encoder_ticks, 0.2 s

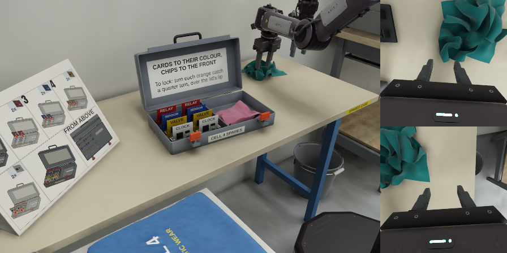R joints 82 9 -113 51 -64 6 136, 600 -100 96, 5 0 -100, 0 -100 0, 60. L joints 38 1 -16 54 -54 -79 67, 607 99 78, 11 0 -99, 1 -100 0, 47. Torso joints 883. Base. Camera -432 1086 638, 73 -43 -53, -51 -86 0
2980,2154,764,2634,1325,2114,3594,60,2475,2058,1863,2661,1437,1147,2811,47,883,0,0,2048

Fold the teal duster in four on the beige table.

2980,2155,765,2636,1325,2114,3594,61,2494,2055,1834,2607,1475,1179,2792,47,883,0,0,2048
